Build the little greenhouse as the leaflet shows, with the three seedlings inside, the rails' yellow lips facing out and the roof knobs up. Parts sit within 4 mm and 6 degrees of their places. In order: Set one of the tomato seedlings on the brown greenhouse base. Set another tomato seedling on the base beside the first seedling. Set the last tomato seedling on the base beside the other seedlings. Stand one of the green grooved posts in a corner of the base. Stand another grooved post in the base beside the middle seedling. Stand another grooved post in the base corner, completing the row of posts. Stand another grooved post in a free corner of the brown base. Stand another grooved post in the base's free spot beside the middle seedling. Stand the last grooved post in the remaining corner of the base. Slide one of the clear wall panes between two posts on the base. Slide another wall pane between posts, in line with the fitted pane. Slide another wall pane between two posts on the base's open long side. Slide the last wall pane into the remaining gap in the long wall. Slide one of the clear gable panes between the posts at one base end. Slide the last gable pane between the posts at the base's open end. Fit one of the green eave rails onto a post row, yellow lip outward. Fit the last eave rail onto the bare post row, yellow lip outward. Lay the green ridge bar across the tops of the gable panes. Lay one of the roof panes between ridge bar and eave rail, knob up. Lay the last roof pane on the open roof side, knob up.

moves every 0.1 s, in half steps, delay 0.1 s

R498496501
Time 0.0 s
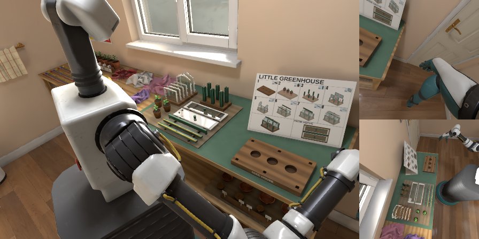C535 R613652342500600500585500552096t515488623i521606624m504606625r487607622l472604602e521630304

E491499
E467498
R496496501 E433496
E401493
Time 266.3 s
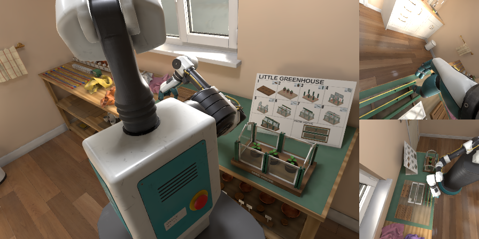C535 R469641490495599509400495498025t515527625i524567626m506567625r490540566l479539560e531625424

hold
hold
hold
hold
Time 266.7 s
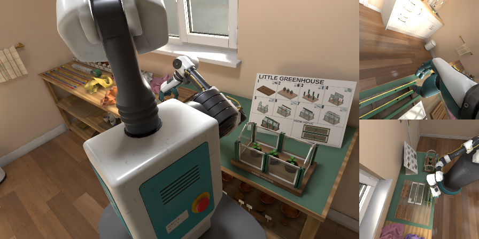C535 R469642490494599509400494498025t515527625i524567626m506567625r490540566l479539560e530625424

hold
R501498496
R501512496502492500500
R503528496506482501500
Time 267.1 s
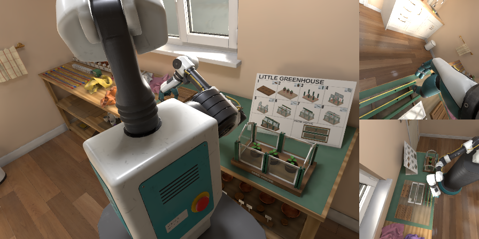C535 R470642490494599509400494497025t515527625i524567626m506567625r490540566l479539560e530625424

R503542496508474499500
R505550497510468500500
R505554497510466500500
R507556495510466500500
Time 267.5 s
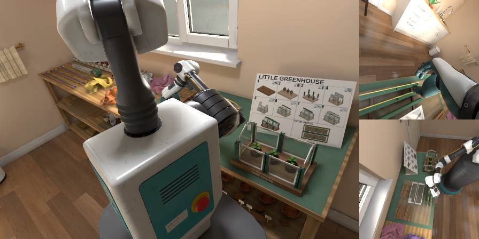C535 R470652490492599513403495477025t515527625i524567626m506567625r490540566l479539560e528628423

R505556495510466502500
R505556495510466502500
R505556497512464500500
R507556497512464500500
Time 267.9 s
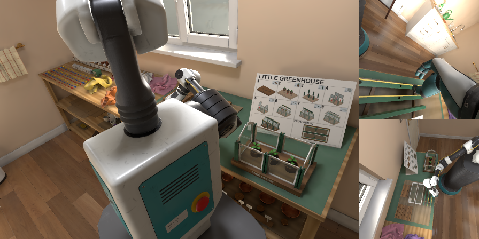C535 R471665490487597518412497453025t515527625i524567626m506567625r490540566l479539560e524630422

R507554497510466500500
R505552497510470500500
R503542496508474499500
R505530495506480499500
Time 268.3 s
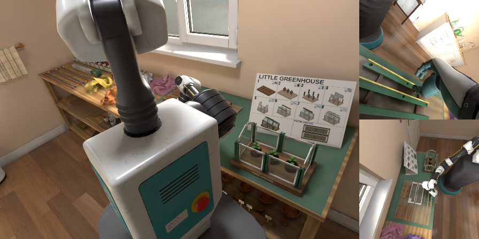C535 R472677490482596521426501433025t515527625i524567626m506567625r490540566l479539560e518631422

R503514496504488499500
hold
hold
hold
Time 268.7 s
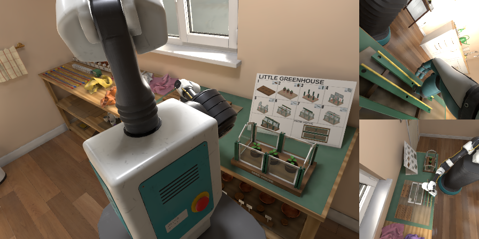C535 R473680490480596522431503428025t515527625i524567626m506567625r490540566l479539560e516631423

R496514501
R491532506500502500500
R489536506
R493526505
